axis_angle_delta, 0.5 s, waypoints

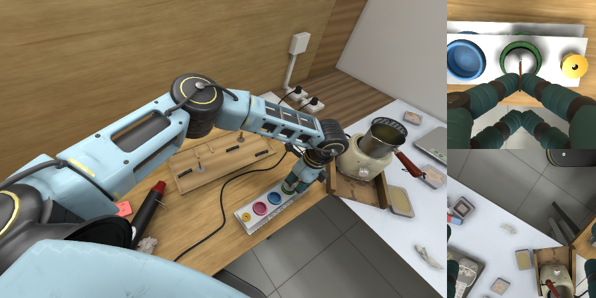R 271 -412 470, 0 0 -100, 0 100 0, 112, tips 19 -66 131, 19 66 131, -19 66 131, -19 -66 131. L 474 -61 91, 0 0 -100, 87 -50 0, 0, tips 18 5 131, 19 -8 131, -19 -5 131, -19 6 130. Base. Head 26 51. Camera 121 31 625, 56 27 -78, 44 -90 0

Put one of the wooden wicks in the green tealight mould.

right position: 0.0 0.0 0.0
left position: 0.0 -0.1 -2.6; rotation: -0.09 -0.06 0.99 0.2; thumb: 0.0 -0.8 -0.3; index: 0.0 1.4 -0.7; middle: 0.0 1.2 -0.6; ring: 0.0 -1.1 -0.6
base: 0.0 0.0 0.0
